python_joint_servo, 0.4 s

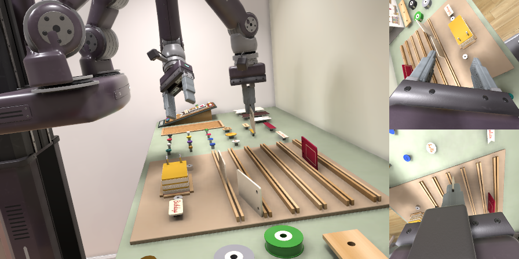R joints -24 39 25 76 1 40 -58, 485 -1 129, 1 2 -100, 99 -16 0, 2. L joints -17 28 18 135 108 46 -49, 289 -42 168, -1 -71 -70, -67 53 -52, 70. Torso joints 748. Base. Camera 275 -832 292, 5 97 -23, 99 -9 -12
right.servo_j([-0.411, 0.674, 0.436, 1.319, 0.017, 0.698, -1.011])
right.gripper.move(0.002)
left.servo_j([-0.304, 0.489, 0.316, 2.359, 1.879, 0.799, -0.859])
left.gripper.move(0.070)
torso.move(0.748)
base.move(0.000, 0.000, 0.000)

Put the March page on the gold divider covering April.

right.servo_j([-0.343, 0.586, 0.473, 1.418, 0.198, 0.695, -1.001])
right.gripper.move(0.000)
left.servo_j([-0.305, 0.453, 0.372, 2.328, 1.872, 0.798, -1.154])
